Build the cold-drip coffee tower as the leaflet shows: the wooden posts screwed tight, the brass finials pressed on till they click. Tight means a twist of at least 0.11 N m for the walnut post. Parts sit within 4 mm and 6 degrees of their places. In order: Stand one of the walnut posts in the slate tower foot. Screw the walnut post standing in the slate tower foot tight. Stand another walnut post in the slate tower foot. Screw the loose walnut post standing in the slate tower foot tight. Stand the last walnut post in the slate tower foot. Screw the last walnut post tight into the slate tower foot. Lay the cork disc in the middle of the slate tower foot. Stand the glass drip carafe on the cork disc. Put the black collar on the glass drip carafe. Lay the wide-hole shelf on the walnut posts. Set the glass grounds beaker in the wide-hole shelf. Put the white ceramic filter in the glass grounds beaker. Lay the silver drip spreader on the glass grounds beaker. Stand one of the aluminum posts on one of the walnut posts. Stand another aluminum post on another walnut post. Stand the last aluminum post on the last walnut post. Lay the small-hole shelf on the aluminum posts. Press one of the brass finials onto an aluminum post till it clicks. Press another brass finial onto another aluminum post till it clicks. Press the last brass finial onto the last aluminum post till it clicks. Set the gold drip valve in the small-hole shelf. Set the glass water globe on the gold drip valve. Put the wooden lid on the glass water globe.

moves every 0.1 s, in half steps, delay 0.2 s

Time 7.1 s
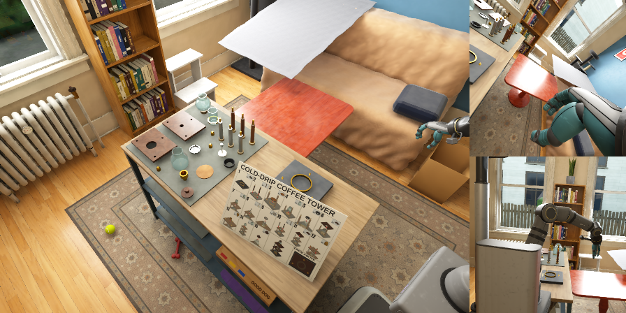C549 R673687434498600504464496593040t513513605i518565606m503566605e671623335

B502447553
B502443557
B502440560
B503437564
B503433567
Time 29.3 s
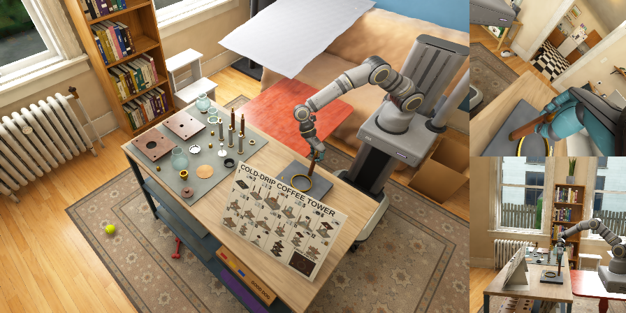C549 R584727447504600498543496410013t513524605i517549606m504550605e634640488

R498502498498652500500
R496502498500646500500
R496500498500640500500t501518495i500490497
R498500500500620500500e559472477
R500502500500594500500
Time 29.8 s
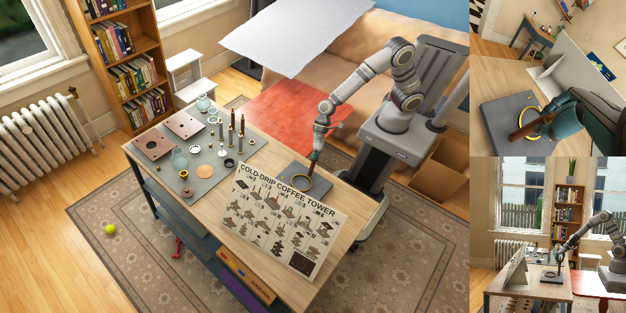C549 R583727447500600495444495417013t513523605i517549606m504549605e650628489

R500506500502572498500
R500506500502562500500
R500504498502558500500
R500504500502564502500
R496502500500582502500t505517495i498489496
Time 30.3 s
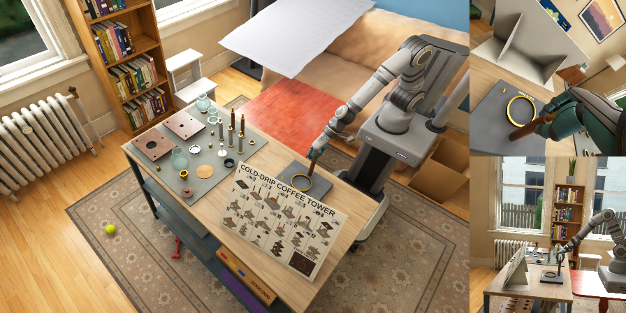C549 R583727447498600496407497464012t511524605i519549606m504550605e660626477

R496502500502598502500
R496502500502586502500
hold
hold
hold
